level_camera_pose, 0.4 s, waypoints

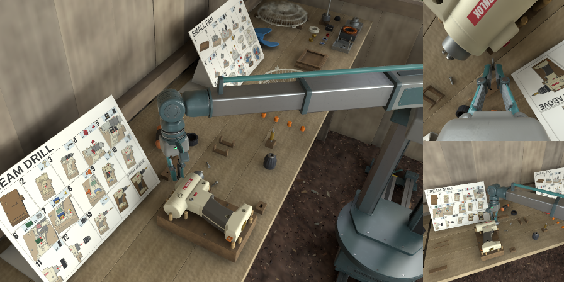R -58 872 810, 7 98 -16, -92 1 -40, 8. Base. Camera 920, 3 67 74, 100 -5 0
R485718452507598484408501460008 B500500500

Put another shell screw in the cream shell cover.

R493695442495599512408500460000
